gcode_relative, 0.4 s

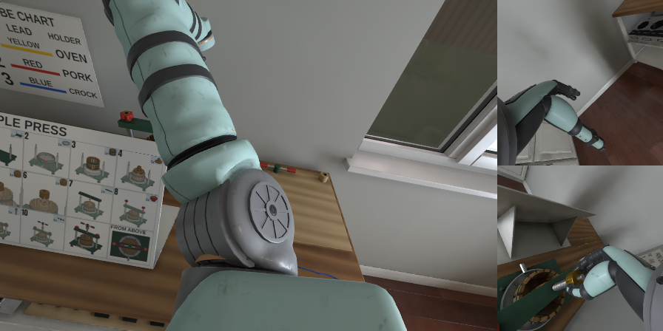R 341 -652 1068, 0 0 -100, 93 38 0, 23, tips 13 20 104, 18 55 106, 4 56 105. L 396 397 1072, 0 0 -100, -100 0 0, 81, tips 13 10 103, 18 -89 104, 3 -89 105. Base. Head -85 38. Camera 87 -86 1345, -3 -79 -62, -98 -9 17

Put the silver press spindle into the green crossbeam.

T1 G91 G1 X1.8 Y0.0 Z-0.2 A0.0 B0.0 C-26.3 S7.5
T1 M100 (thumb) 0.6 2.3 -0.2
T1 M100 (index) -0.7 -2.4 -1.2
T2 G91 G1 X-0.4 Y0.3 Z0.1
